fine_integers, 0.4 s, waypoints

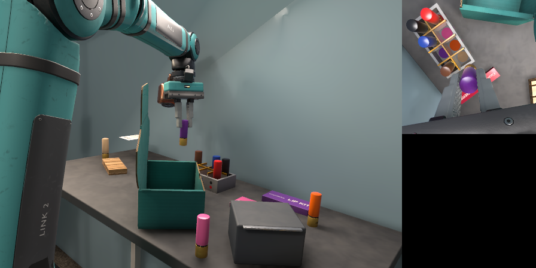R 662 253 171, -8 -16 -98, -92 39 1, 21. Base. Camera -28 -395 329, 75 63 -19, 65 -76 6
66210,25302,17106,16460,-24858,1346,2142,0,0,0

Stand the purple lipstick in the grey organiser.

70851,19722,15985,17599,-23996,1689,1652,-1,37,-1
